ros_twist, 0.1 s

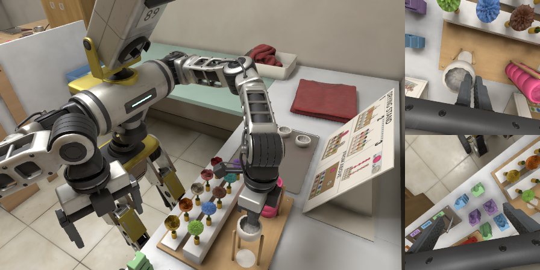R 309 -290 1048, 0 0 -100, 30 95 0, 110. L 509 -59 959, -2 0 -100, -11 99 0, 7. Base. Camera 655 -426 1489, -49 63 -60, 81 59 -4

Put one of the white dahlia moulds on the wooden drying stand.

right_twist: {linear: {x: 0.000, y: 0.000, z: 0.000}, angular: {x: 0.00, y: 0.00, z: 0.00}}
right_gripper: {position: 0.110}
left_twist: {linear: {x: 0.001, y: 0.000, z: -0.181}, angular: {x: 0.00, y: 0.00, z: 0.00}}
left_gripper: {position: 0.006}
cmd_vel: {linear: {x: 0.000, y: 0.000}, angular: {z: 0.00}}
